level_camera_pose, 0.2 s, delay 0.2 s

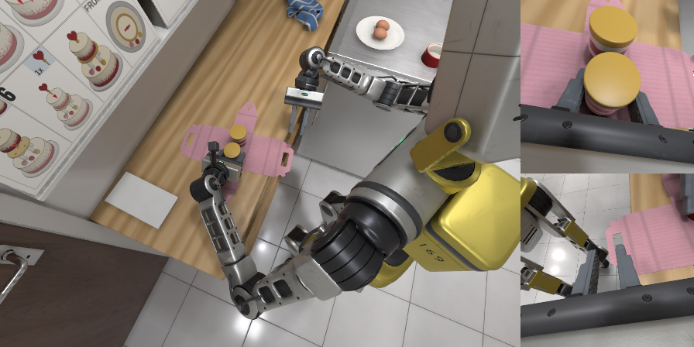R 114 667 418, -18 57 -80, -97 0 23, 23. L -84 728 369, 27 57 77, 95 0 -33, 49. Base. Camera 752, 0 93 38, 100 0 0
R529667355482557420403500523023 L479682342527557577595500467049 B500500500

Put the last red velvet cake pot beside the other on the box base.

L479682342527557577595500467074
